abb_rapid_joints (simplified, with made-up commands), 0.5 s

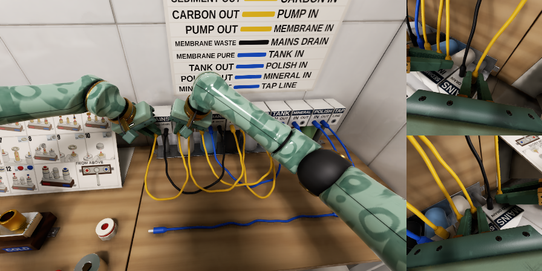R joints 81 7 -54 74 83 -95 87, 657 32 142, 37 41 -84, 0 90 44, 13. L joints 116 34 -111 88 -95 50 -136, 655 112 141, 39 -41 -83, 0 90 -44, 13. Torso joints 225. Base. Head -5 39. Camera 203 -7 489, 77 -6 -63, -8 -100 0
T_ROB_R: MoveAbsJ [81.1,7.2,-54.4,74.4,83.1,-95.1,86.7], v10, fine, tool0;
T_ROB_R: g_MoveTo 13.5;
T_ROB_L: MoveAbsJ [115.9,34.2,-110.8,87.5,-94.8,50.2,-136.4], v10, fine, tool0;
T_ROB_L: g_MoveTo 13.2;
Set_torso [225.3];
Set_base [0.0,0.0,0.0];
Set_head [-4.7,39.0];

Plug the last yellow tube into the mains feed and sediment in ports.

T_ROB_R: MoveAbsJ [81.1,7.3,-54.4,74.8,83.4,-95.4,87.0], v10, fine, tool0;
T_ROB_R: g_MoveTo 28.5;
T_ROB_L: MoveAbsJ [115.9,34.4,-110.9,87.6,-94.8,50.1,-136.4], v10, fine, tool0;
T_ROB_L: g_MoveTo 28.2;
Set_head [-4.8,39.2];
